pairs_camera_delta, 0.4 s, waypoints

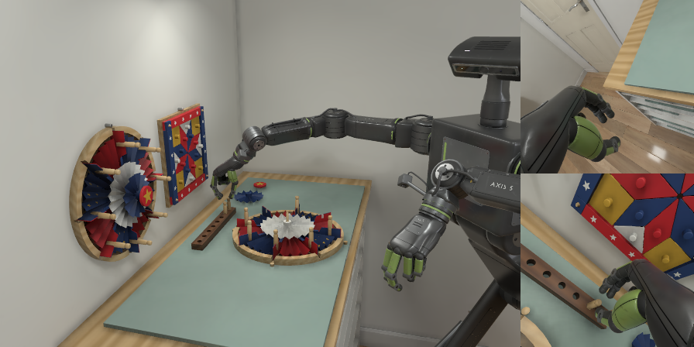R -118 73 1546, 3 95 32, -98 -4 20, 22, tips 15 28 124, 24 65 125, 6 65 125, -10 40 66, -21 39 59. L 288 213 918, 2 95 31, 84 -19 51, 30, tips 15 -24 124, 24 -69 126, 6 -69 125, -10 -40 66, -22 -39 59. Base. Camera 1511, -3 -95 -32

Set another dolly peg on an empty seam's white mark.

R: position x=-2 y=-1 z=+4 rotation rx=+0.2 ry=+5.2 rz=+1.7 grip=-1 thumb thumb_x=+0 thumb_y=+0 thumb_z=+0 index index_x=-1 index_y=+0 index_z=-1 middle middle_x=+0 middle_y=+0 middle_z=+0 ring ring_x=+0 ring_y=+0 ring_z=+0 little little_x=+0 little_y=+0 little_z=+0 | L: position x=+0 y=+0 z=+0 grip=+1 thumb thumb_x=+0 thumb_y=+0 thumb_z=+0 middle middle_x=+0 middle_y=+0 middle_z=+0 ring ring_x=+0 ring_y=+0 ring_z=-1 little little_x=+1 little_y=+0 little_z=+0 | base forward=+0 left=+0 turn_left=+0.0
